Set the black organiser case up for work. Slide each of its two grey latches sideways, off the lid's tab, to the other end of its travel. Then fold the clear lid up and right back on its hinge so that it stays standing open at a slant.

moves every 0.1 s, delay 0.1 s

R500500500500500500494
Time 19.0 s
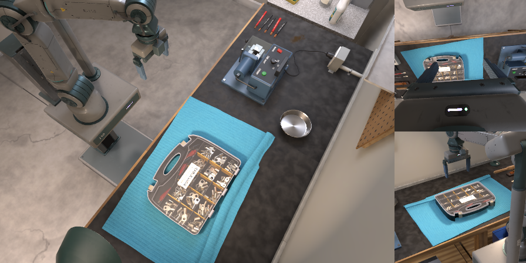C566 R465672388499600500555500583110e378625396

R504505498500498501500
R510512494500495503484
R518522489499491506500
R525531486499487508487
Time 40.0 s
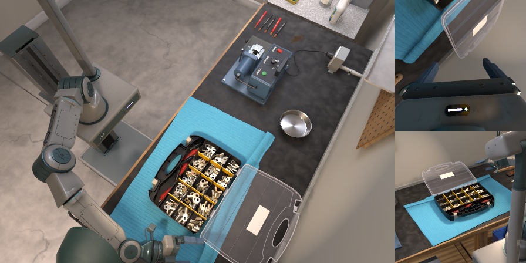C566 R501741243590544496537430561110e391687306

hold
hold
hold
hold
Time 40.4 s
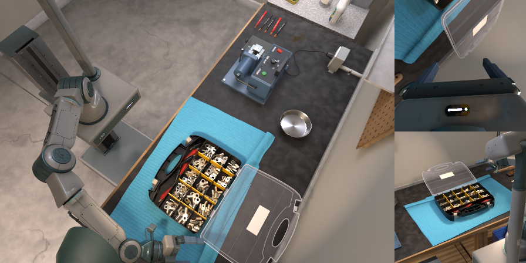C566 R501741243590544496537430561110e391688306

done
